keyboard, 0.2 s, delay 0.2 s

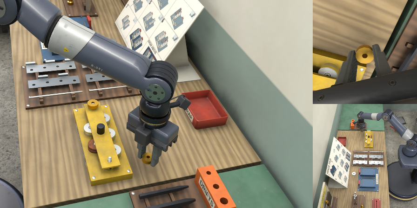R 49 671 611, -1 100 0, 81 1 -59, 28. Base. Camera 719, 6 64 77, 99 -10 0

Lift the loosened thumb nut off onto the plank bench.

> f10 e10 x28
